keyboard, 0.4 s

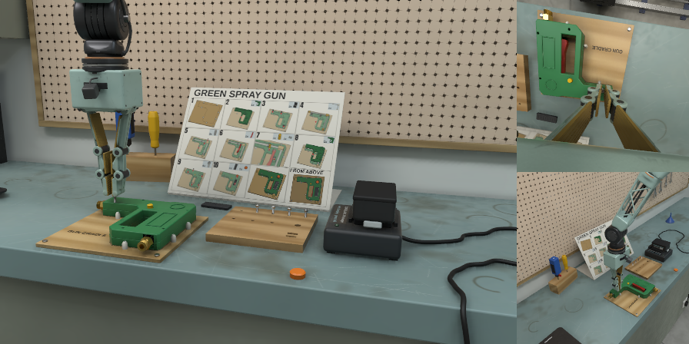R -306 268 968, 0 100 0, -97 0 26, 8. Camera 349, 0 24 97, 100 -1 0

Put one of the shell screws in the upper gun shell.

> f13 x8
